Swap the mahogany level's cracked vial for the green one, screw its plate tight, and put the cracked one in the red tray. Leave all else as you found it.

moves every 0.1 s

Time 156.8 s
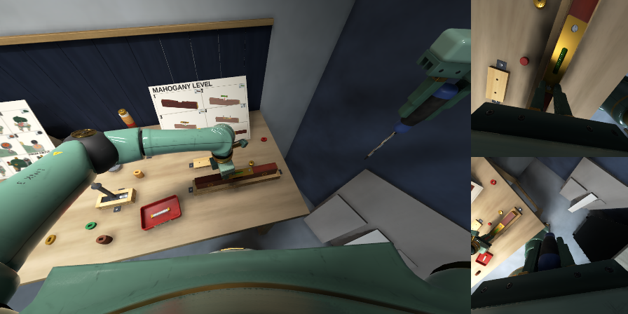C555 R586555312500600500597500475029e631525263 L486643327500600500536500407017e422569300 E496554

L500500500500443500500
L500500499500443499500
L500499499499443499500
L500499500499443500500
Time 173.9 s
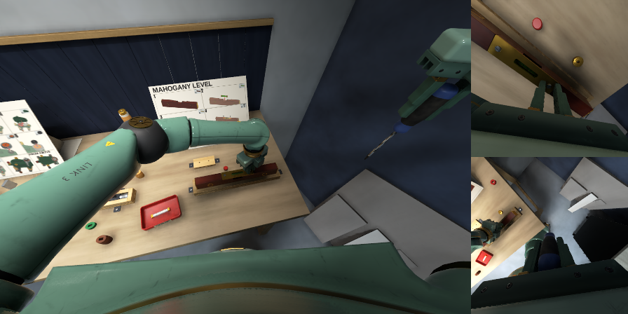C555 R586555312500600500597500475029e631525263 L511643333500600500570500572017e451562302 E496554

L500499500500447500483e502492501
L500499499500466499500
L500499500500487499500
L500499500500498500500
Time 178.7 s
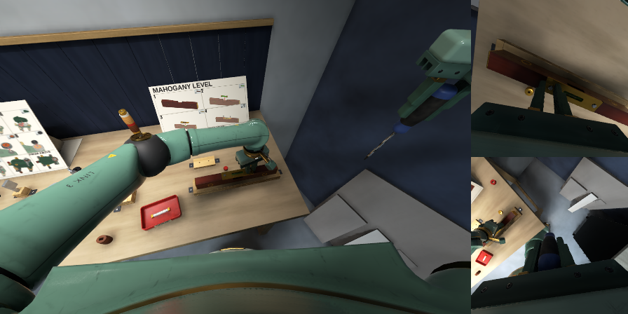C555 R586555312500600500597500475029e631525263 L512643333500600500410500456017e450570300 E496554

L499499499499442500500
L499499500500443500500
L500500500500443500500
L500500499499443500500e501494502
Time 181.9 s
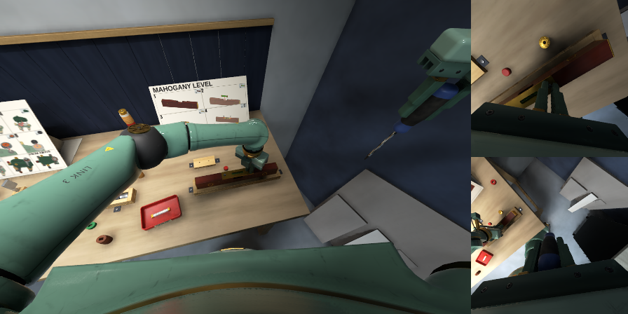C555 R586555312500600500597500475029e631525263 L511643333500600500583500444008e450566301 E496554

L504499500500558500500e502502498
L504499500501558499500e501501499
L504499499501558499500
L504499499500558499500
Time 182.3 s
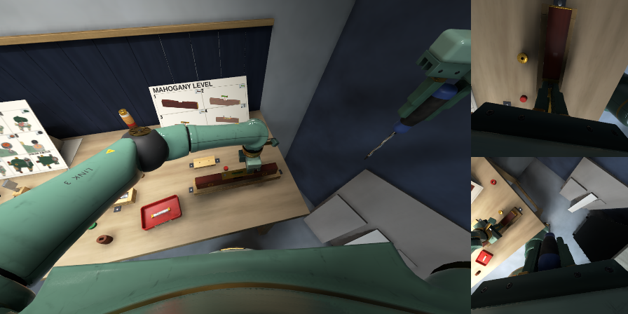C555 R586555312500600500597500475029e631525263 L511643333499600500513500401008e450568301 E496554

L504499499500558499500
L504499499500558499500
L504499498500558499500
L504499498500557499500
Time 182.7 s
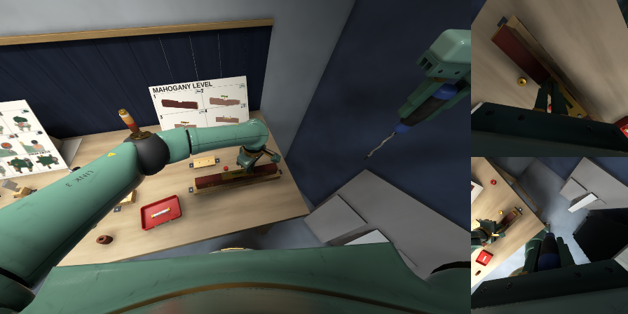C555 R586555312500600500597500475029e631525263 L511643333499600500434499425008e450570300 E496554

L503499498500558499500e500501500
L503499499500559499500
L502499499500559499500
L502499499501558499500
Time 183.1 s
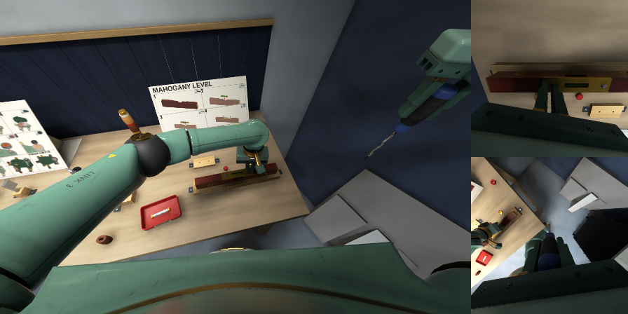C555 R586555312500600500597500475029e631525263 L511643333499600500401499510008e450571299 E496554

L502499499501557499500
L501499499500558499500
L501499499500558500500
L501499499500557500500e500500500
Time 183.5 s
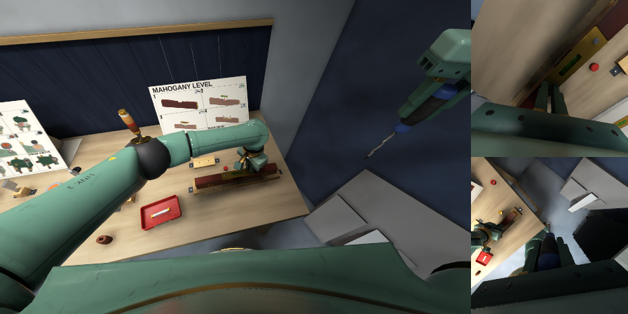C555 R586555312500600500597500475029e631525263 L511643333500600500441500581008e450573298 E496554

L500499499501554500500
L500499499500535500500
L500499500500513500500
hold
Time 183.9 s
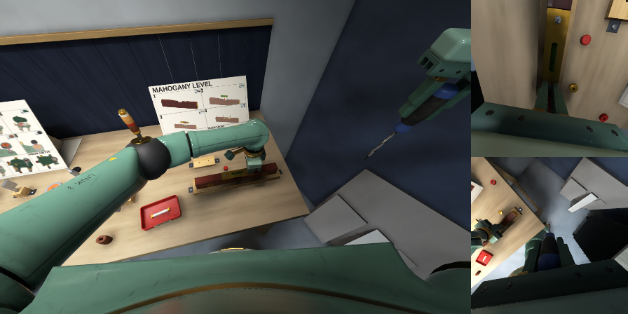C555 R586555312500600500597500475029e631525263 L511643333500600500489500599008e450572298 E496554

hold
L500499499500477500510
L500499499500453500509
L500499500500443500500
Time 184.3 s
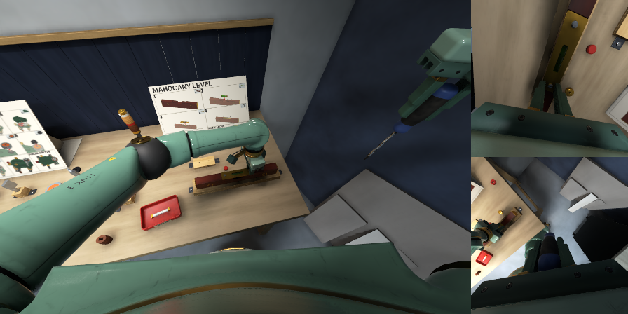C555 R586555312500600500597500475029e631525263 L512643333500600500457500590017e450572298 E496554

L499500500500443500500e499496501
L499500500500442500500
L500499500500442499500
L500499499500442499500
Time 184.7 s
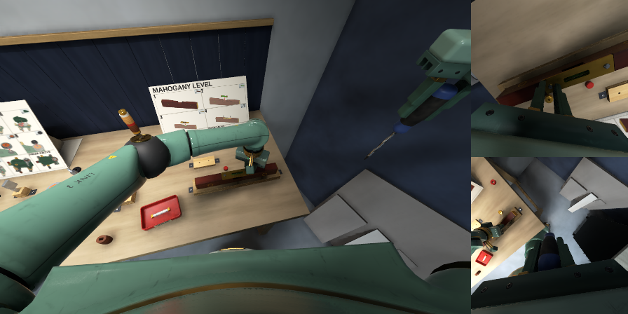C555 R586555312500600500597500475029e631525263 L512643333500600500408500538017e450571299 E496554

L499499499499443500500
L500500500499443500500e502495502
L500500500499442500500
L500499499500442500500
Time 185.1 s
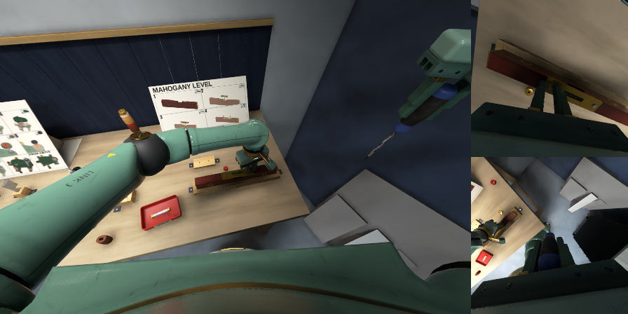C555 R586555312500600500597500475029e631525263 L512643333500600500415500447017e450570300 E496554

L500499499500443500500
L500499500499443500500
L500500500499443500500
L500500500500443500500e501494502
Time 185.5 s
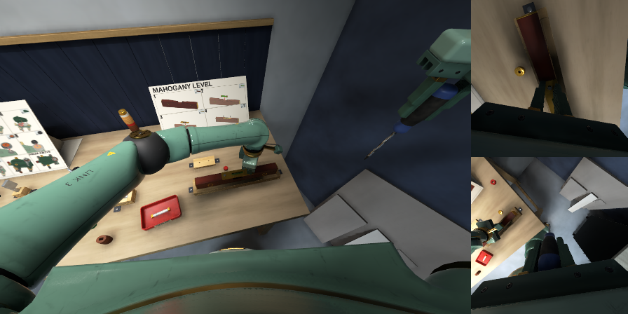C555 R586555312500600500597500475029e631525263 L512643333500600500483500401017e450569300 E496554

L500500499500442500500
L499499499499443500500
L499499499499443499500
L500499500500443499500
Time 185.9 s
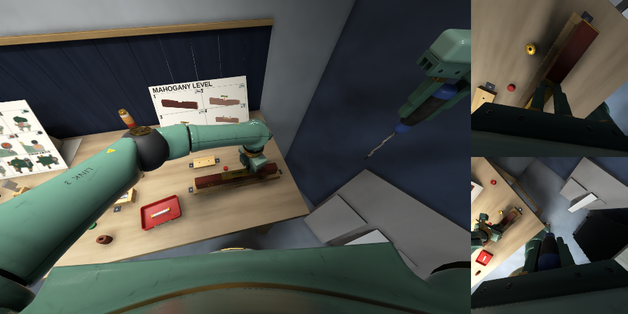C555 R586555312500600500597500475029e631525263 L511643333500600500562500422017e450567301 E496554

L500499500500442500500e502493502
L500499499499442500500
L500499500499443500500
L500500500499443500500
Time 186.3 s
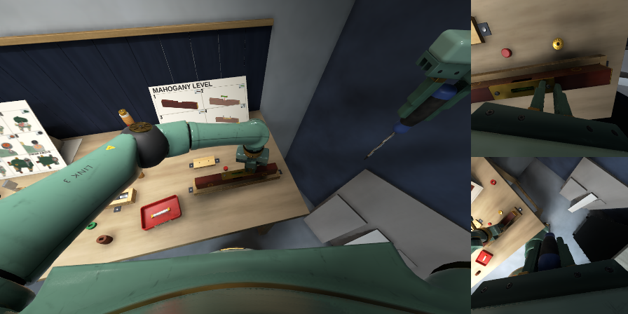C555 R586555312500600500597500475029e631525263 L511643333500600500599500485017e451565301 E496554

L500500500500443500500
L499499499500442500500e500492503
L500499499500443499500
L500499499500443499500
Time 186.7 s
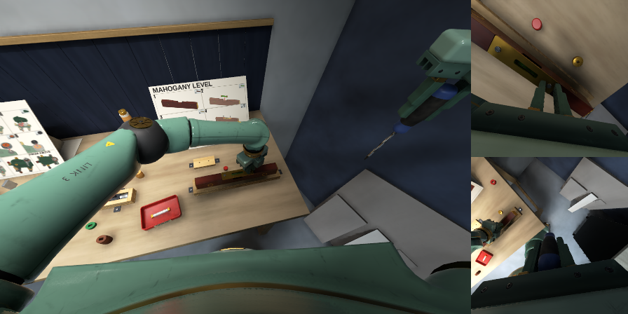C555 R586555312500600500597500475029e631525263 L512643333500600500570500571017e451562302 E496554

L500499500500446500483
L500499500500466500500
L501500500500487500500
hold
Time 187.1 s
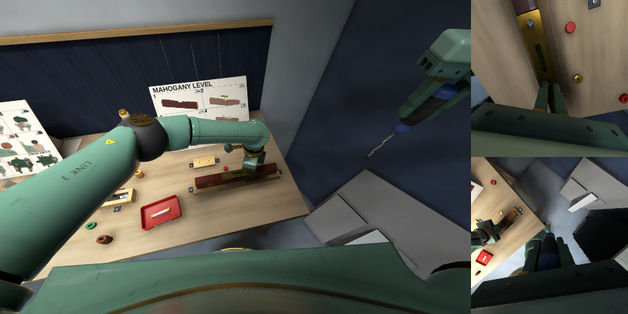C555 R586555312500600500597500475029e631525263 L512643333500600500526500597008e452561303 E496554

L500500499500504500500
L500500500500524500500
L500500500500545500500
L500500500500556500500
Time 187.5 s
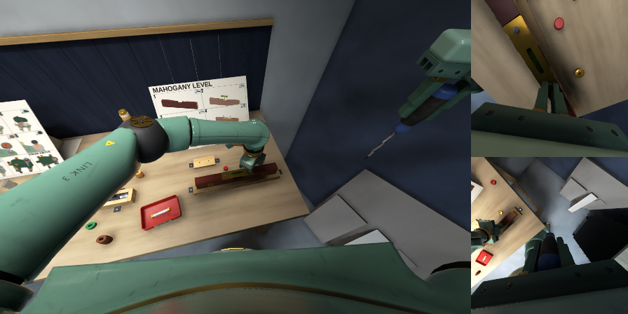C555 R586555312500600500597500475029e631525263 L511643333499600500555500583008e451562302 E496554

L501500500500558499500e499503499
L501500500500558499500
L501500501501558500500
L501500501501558500500
